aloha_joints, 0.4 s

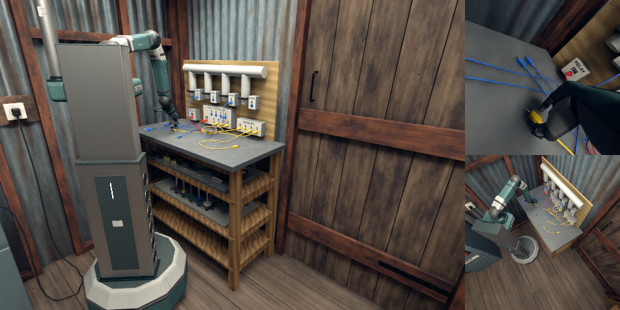R joints 21 70 102 -29 -3, 564 -177 870, -1 -3 -100, 95 -32 0, 16, tips 15 25 124, 15 69 125, 6 43 74. Torso joints 859. Base. Camera -1179 -460 1325, 93 -7 -35, -7 -100 1
[0.363, 1.219, 1.776, -0.501, -0.050, 0.17, 0.015, 0.025, 0.124, 0.015, 0.069, 0.125, 0.006, 0.043, 0.074, 0.859, 0.000, 0.000, 0.000]

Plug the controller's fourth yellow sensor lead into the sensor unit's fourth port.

[0.362, 1.233, 1.765, -0.504, -0.052, 0.12, 0.015, 0.029, 0.124, 0.015, 0.065, 0.125, 0.006, 0.044, 0.074, 0.859, 0.000, 0.000, 0.000]
